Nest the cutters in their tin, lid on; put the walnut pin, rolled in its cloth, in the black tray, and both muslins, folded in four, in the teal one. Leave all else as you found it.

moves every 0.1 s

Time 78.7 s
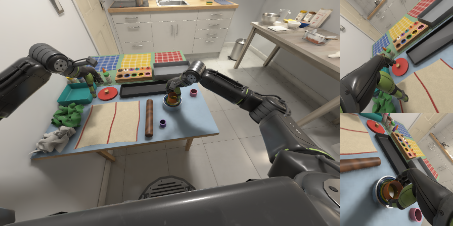C552 R508610367500600500436500577053t515511624i521580625m504578625r488572622l473575610e588577311 L412591361500600500514500401096t515512623i521394624m504394625r487393622l472396602e380558271

hold
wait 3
R500499500
R500500501
R500501501
R500503500
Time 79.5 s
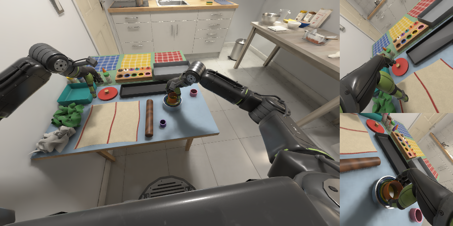C552 R508611368500600500436500577053t515511624i521580625m504578625r488572622l473575610e588578311 L412591361500600500514500401096t515512623i521394624m504394625r487393622l472396602e380558271

R500504500
R500504499
R500505499
R501505499
R501504499
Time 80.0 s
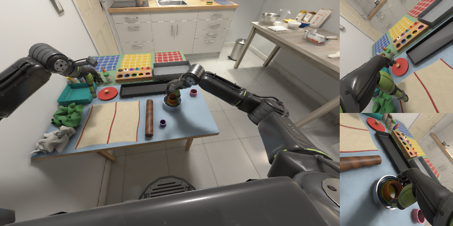C552 R507614368500600500436500577053t515511624i521580625m504578625r488572622l473575610e588579310 L412591361500600500514500401096t515512623i521394624m504394625r487393622l472396602e380558271

R501503499
R501502499
R501501499
Rt499514499m501495500
hold
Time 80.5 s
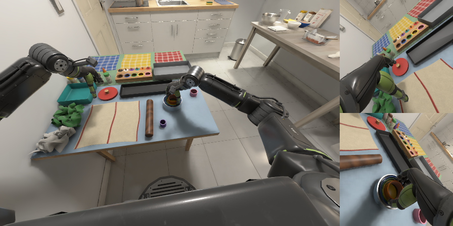C552 R508615368500600500436500577053t515511624i521580625m504578625r488572622l473575610e588580310 L412591361500600500514500401096t515512623i521394624m504394625r487393622l472396602e380558271

hold
Rt500508499i500495499m500497499
Rt501501500i500499500m500500499
R500498499t501498500i500502500m500502499r500502500l500502500
Rt501496500i500504500m500504500r500505500l500505500
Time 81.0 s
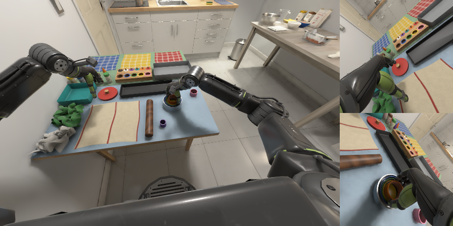C552 R508615368500600500436500577056t514509624i521581625m504579625r488573622l473575610e588580310 L412591361500600500514500401096t515512623i521394624m504394625r487393622l472396602e380558271

Rt501495500i500506500m500508500r500511500l500511500
Rt501497500m500506500r500513500l500512500
Rt501500500r500509500
Rt500502500
hold
hold
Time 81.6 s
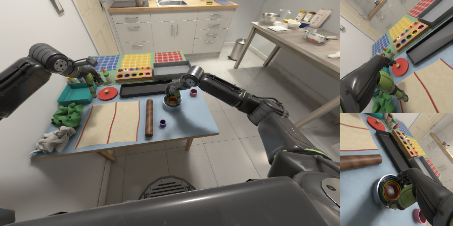C552 R507615368500600500436500577064t515507624i521586625m504587625r488586622l473589609e588580310 L412591361500600500514500401096t515512623i521394624m504394625r487393622l472396602e380558271

R501498499
hold
hold
hold
R501496500t500499500i500501500m500501500r500501500l500501500
R501493500
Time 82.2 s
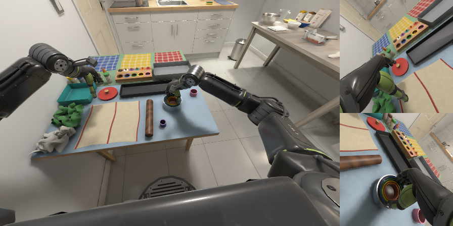C552 R508614368500600500436500577065t515507624i521587625m504587625r488587622l473589609e588579310 L412591361500600500514500401096t515512623i521394624m504394625r487393622l472396602e380558271

R500489499
R501486499
R503483500
R506482503500501500500
R513486508500505500500
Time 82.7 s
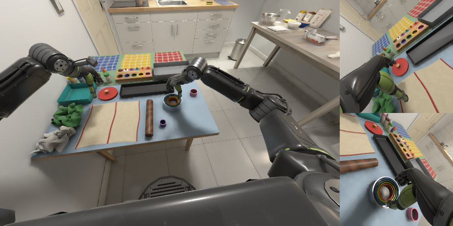C552 R509606369500600500437499578066t515506624i521587625m504587625r488587622l473589609e588576311 L412591361500600500514500401096t515512623i521394624m504394625r487393622l472396602e380558271

R521493512499508500500
R525497516500510500500e509493498
R527498517500510500500
R528499517500510500500
R528500517500510500500
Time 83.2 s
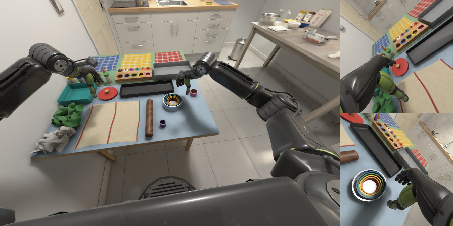C552 R522605377500600500451500587066t515506624i521587625m504587625r488587622l473589609e593573310 L412591361500600500514500401096t515512623i521394624m504394625r487393622l472396602e380558271

R527499517500510500500
R527499517500510500500
R527499517501510499500
R527500517501510499500
R523501514500509500500
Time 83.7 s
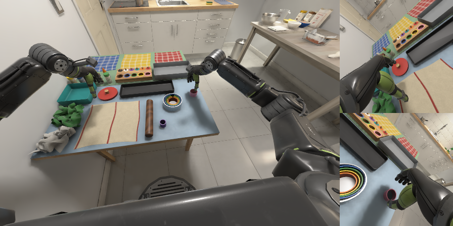C552 R538606388500600500470500595066t515506624i521587625m504587625r488587622l473589609e595572308 L412591361500600500514500401096t515512623i521394624m504394625r487393622l472396602e380558271

R517504510500507500500
R509508505
R504510501
R501509499
R500506499
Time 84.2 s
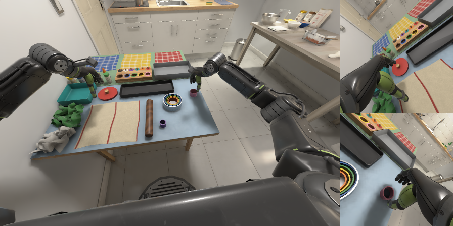C552 R541610390500600500474500597066t515506624i521587625m504587625r488587622l473589609e596574308 L412591361500600500514500401096t515512623i521394624m504394625r487393622l472396602e380558271

hold
hold
R500499499
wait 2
R500502498
R501505497
R501510497
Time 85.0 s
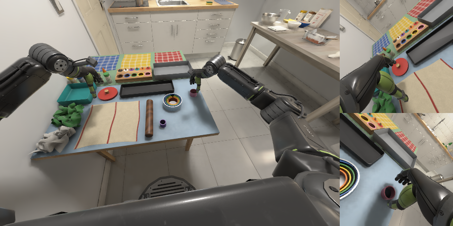C552 R541612389500600500474500597066t515506624i521587625m504587625r488587622l473589609e596575307 L412591361500600500514500401096t515512623i521394624m504394625r487393622l472396602e380558271

R501514497
R500516497
R500516498
R500512499
R501507499
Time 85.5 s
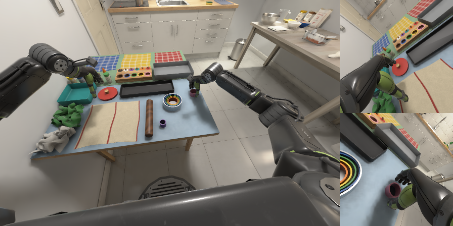C552 R541621389500600500474500597066t515506624i521587625m504587625r488587622l473589609e596578306 L412591361500600500514500401096t515512623i521394624m504394625r487393622l472396602e380558271

R501503499
R500500499
hold
hold
Rt500506500i500494500m500494500r500494500l500497500
Rt500512500i500488500m500488500r500488500l500490500
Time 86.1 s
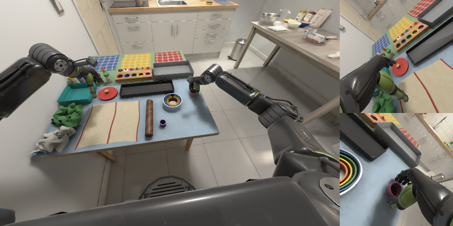C552 R541622389500600500474500597064t515507624i521586625m504586625r488586622l473588610e596579306 L412591361500600500514500401096t515512623i521394624m504394625r487393622l472396602e380558271

Rt500512500i500488500m500488500r500488500
Rt500511500i500488500m500488500r500488500
Rt500509500i500495500m500495500r500495500l499493499
Rt500498500i500499500m500499500r500495500l500496500
Rt500504499i500498499l500494500
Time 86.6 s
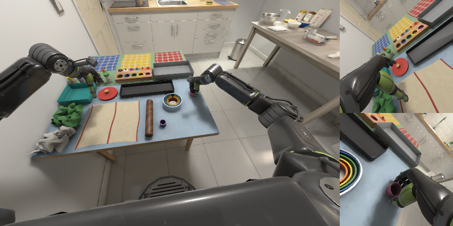C552 R541622389500600500474500597042t515517625i521575626m504574626r488571622l472574609e596579306 L412591361500600500514500401096t515512623i521394624m504394625r487393622l472396602e380558271

Rt501509498i500495499m500498499
Rt501514498i499493499m500497499
Rt501512498
Rt501513498i499491499m500494499r500498500l500498500
hold
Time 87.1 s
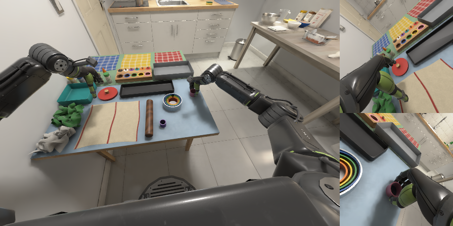C552 R541622389500600500474500597040t515519624i521575626m504574625r488569622l473571609e596579306 L412591361500600500514500401096t515512623i521394624m504394625r487393622l472396602e380558271

Ri500490498l500498500
hold
hold
hold
R501496499
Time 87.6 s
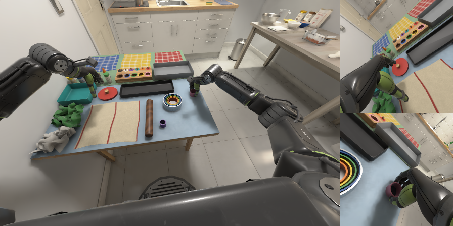C552 R541622389500600500474500597040t515518624i521574625m503573626r488567622l473569609e596579306 L412591361500600500514500401096t515512623i521394624m504394625r487393622l472396602e380558271

R501494499
R500490499
R500486499e501492503
R500482499
R500479499
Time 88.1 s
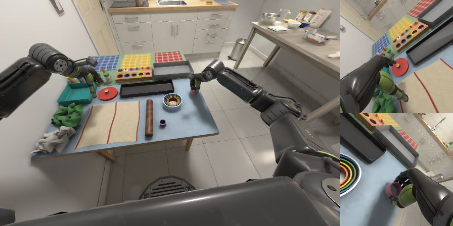C552 R541616389500600500474500597040t515518624i521574625m503573626r488567622l473569609e597576306 L412591361500600500514500401096t515512623i521394624m504394625r487393622l472396602e380558271

R499476498t499513498i500492499
R497475497
R491480494500497500500
R486487490500494500500
R481493487500492500500t501511498i499493499m501496499
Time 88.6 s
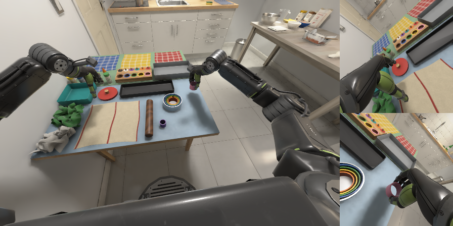C552 R538605386500600500470500595040t514518624i521574626m503573626r488567622l473569609e596572308 L412591361500600500514500401096t515512623i521394624m504394625r487393622l472396602e380558271

R478496484500491500500t501509499i499494499
R476498483500491500500
R476500483500491501500
R477500483500491501500
R477499483500491500500
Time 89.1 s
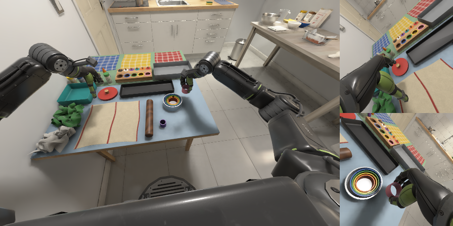C552 R526605379500600500456500590040t515518625i521574626m504573626r488567622l473569609e594574309 L412591361500600500514500401096t515512623i521394624m504394625r487393622l472396602e380558271

R476498483500491500500e492499505
R476498483499491500500e492499505
R477498483500491500500e492501504
R477500483500491500500e491502504
R482502487500493501500
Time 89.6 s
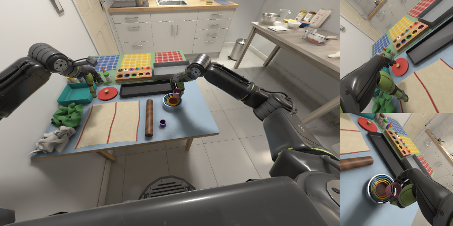C552 R512605369500600500440500580040t515518625i521574626m504573626r488567622l473569609e590574311 L412591361500600500514500401096t515512623i521394624m504394625r487393622l472396602e380558271

R487505490500495501500
R494508494
R498510498500499500500
R500508499
R501505499
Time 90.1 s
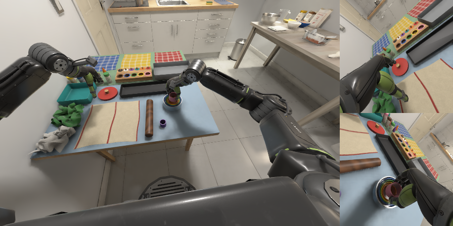C552 R508609367500600500435500576040t515518625i521574626m504573626r488567622l473569609e588576311 L412591361500600500514500401096t515512623i521394624m504394625r487393622l472396602e380558271

R501502499
hold
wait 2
R501500500
R501501500
R501502499
